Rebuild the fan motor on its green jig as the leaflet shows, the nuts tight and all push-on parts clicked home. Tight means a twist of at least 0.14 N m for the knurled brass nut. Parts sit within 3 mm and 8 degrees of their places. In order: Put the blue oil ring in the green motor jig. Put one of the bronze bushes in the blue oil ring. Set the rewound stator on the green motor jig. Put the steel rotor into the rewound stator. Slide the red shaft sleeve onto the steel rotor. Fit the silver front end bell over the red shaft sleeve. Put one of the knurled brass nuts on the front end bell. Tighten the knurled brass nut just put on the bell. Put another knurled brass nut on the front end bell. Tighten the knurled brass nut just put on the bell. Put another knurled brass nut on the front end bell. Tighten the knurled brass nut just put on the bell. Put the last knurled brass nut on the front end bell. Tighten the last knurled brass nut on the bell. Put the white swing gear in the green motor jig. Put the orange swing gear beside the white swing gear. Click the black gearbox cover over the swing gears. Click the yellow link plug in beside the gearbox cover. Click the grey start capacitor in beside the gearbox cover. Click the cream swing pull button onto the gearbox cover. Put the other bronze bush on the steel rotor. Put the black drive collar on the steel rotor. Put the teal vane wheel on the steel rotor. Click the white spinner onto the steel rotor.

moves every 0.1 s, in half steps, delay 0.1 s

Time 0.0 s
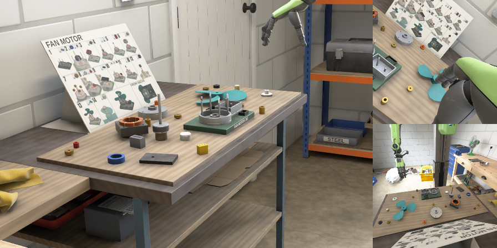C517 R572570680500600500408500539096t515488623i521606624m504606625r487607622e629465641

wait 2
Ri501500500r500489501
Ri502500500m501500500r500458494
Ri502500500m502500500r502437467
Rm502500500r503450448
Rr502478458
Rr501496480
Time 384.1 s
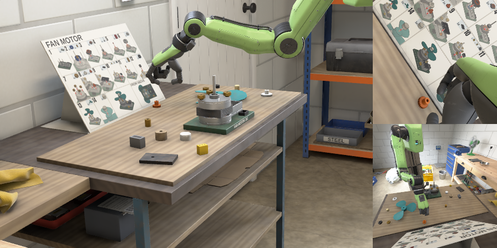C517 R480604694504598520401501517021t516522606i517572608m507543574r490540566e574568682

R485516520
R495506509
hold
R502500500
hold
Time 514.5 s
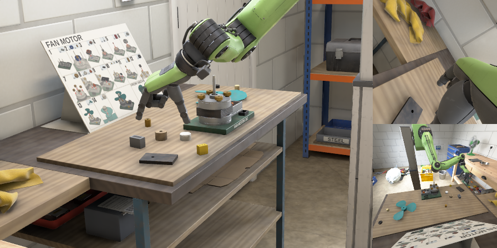C517 R482596566499596529402493518067t515491624i515602625m506543574r490540566e532558617

R486546528500518498500
R491534521500514500500
R494518511
R499504504500502500500
hold
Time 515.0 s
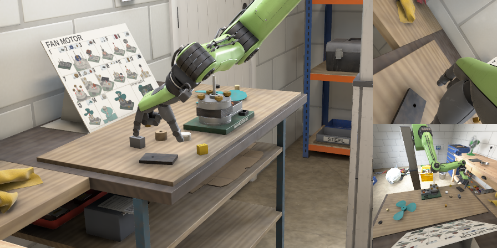C517 R480605571504596529405494531067t515491624i515602625m506543574r490540566e533559617

R500498500
R500504500
R500524500498496498500
R500544498497492495500
R498550498495492495500
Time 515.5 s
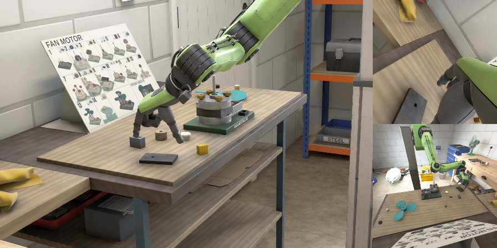C517 R480607571504596529405495530067t515491624i515602625m506543574r490540566e533559617

R500546500494492497500
R500536500496494497500
R500526500498496498500
hold
R502504500
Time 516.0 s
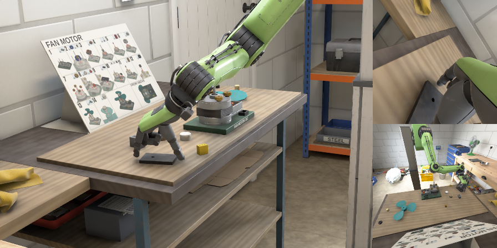C517 R479618571506596526403499524067t515491624i515602625m506543574r490540566e536562618

hold
R500500500
Rt500504501i500493501
Rt500505501
Rt500505500i500494500
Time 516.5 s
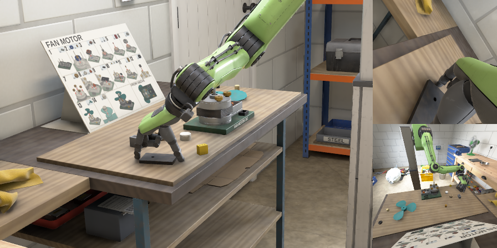C517 R479618571506596526403499524061t515494625i515596626m506543574r490540566e536562618

Ri500496500
Rt500503500i500496500
Rt500504500i500495500
Rt500505500
Rt500503500
Rt500510501i500491501m500500498r500500498
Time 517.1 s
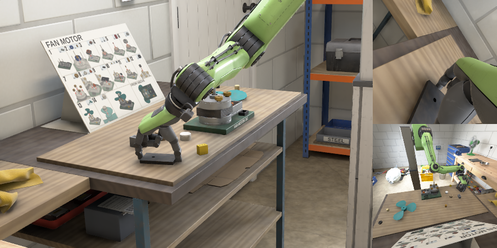C517 R480618571506596526403499524055t515498624i515592625m506543574r490540566e536562618

Rt500517502i500484501m500500497r500500497
Rt501518502i501483501m500500497
Rt501520501i501482500m500500497r500500497
Rm500500497r500500497
Rm500500497
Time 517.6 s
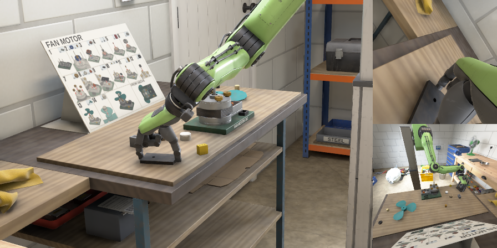C517 R480618571506596526403499524053t515499625i515590626m506544570r490541561e537562618

Rm500500497r500500497
hold
Rm500500497r500501497
R500484500502502502500
R500456498503506505500m500500497
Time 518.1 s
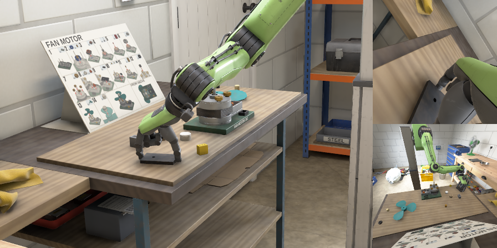C517 R480617571506596526403499525053t515499625i515591626m506544565r490541557e536562618

R506430487503502505500m500501498r500501499
R517414468504492503500
R526408451502480500500
R530410440500472498500
R530420438501468496500
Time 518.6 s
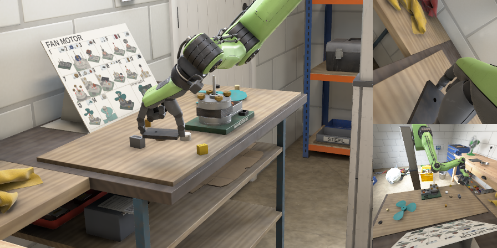C517 R484596562501596528401497514053t515499625i515591626m506544563r490542556e532559615

R529432444501470496500
R525446453498474498500
R520458465498478500500
R512472477500486500500
R506486489
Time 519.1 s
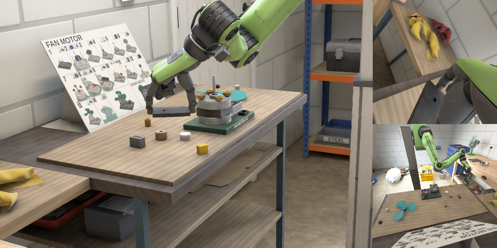C517 R489582551496596527400498492053t515499625i515591626m506544563r490542556e532560608

R501498496
R500502498500500500500
R500500500
B500500497
B498500488
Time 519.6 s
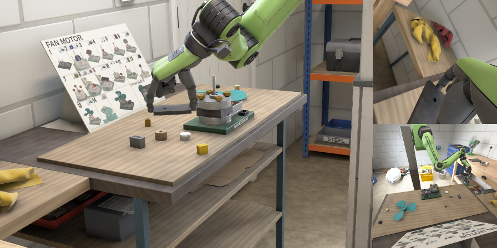C517 R489582550496596527400498491053t515499625i515591626m506544563r490542556e532560608

B496500475
B494500462
R501500504 B493500451
B491500441
B489501432
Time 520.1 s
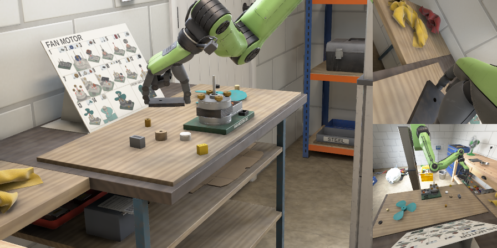C517 R485582575500596528400498506053t515499625i515591626m506544563r490542556e535560626

R500498502 B488501426
B488501423
B488501422
B488501422
B488501425
